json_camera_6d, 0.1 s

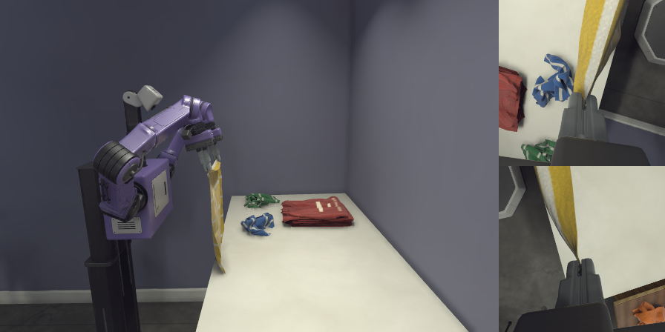R -144 4 1134, 27 94 20, 96 -26 -8, 2. L -138 -32 1399, 27 94 20, -96 26 8, 2. Base. Camera 1456, -3 -98 -21
{"right": {"position": [-0.144, 0.004, 1.134], "rotation": [0.025, -0.211, 0.977, 0.963, -0.256, -0.080], "gripper": 0.002}, "left": {"position": [-0.138, -0.032, 1.399], "rotation": [-0.024, 0.213, -0.977, -0.963, 0.257, 0.080], "gripper": 0.002}, "base": [0.000, 0.000, 0.000]}

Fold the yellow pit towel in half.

{"right": {"position": [-0.167, 0.032, 1.139], "rotation": [0.024, -0.211, 0.977, 0.978, -0.197, -0.067], "gripper": 0.000}, "left": {"position": [-0.160, -0.004, 1.405], "rotation": [-0.024, 0.214, -0.977, -0.978, 0.198, 0.067], "gripper": 0.002}, "base": [0.000, 0.000, 0.000]}
